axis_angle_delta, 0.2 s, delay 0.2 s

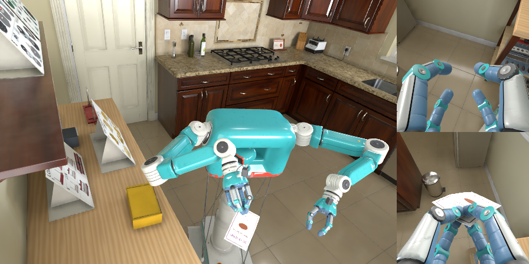R 535 -180 380, 82 19 -54, -20 -79 -58, 0, tips 0 -6 122, 7 0 122, 0 7 121, -8 0 123. L 494 158 202, 57 -57 -59, -22 -80 56, 45, tips 0 29 123, 29 0 123, 0 -29 123, -29 0 123. Base. Camera 1051 -447 1029, -82 15 -55, 12 99 9

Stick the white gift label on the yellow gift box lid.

right position: 0.0 0.0 0.0; thumb: 0.0 0.6 -0.3; index: -0.8 0.0 -0.4; middle: 0.4 -0.8 -0.5; ring: 0.7 0.4 -0.4
left position: 0.0 -0.1 0.0; gripper: 4.6; thumb: 0.0 0.0 0.0; index: 0.1 0.0 0.1; middle: 0.0 0.0 0.0; ring: 0.0 0.0 0.0
base: 0.4 1.1 -13.9
